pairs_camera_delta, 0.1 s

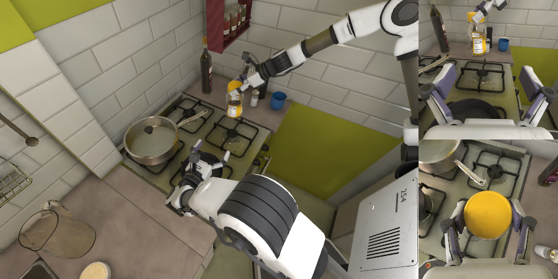R 105 -221 823, -72 27 63, 21 -79 58, 65. L 18 26 674, 47 -70 55, 88 36 -30, 96. Camera 773, -2 -61 -80

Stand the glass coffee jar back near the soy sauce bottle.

R: position x=+14 y=-43 z=+35 rotation rx=+0.0 ry=+2.4 rz=+3.2 grip=-9 | L: position x=+0 y=+0 z=+0
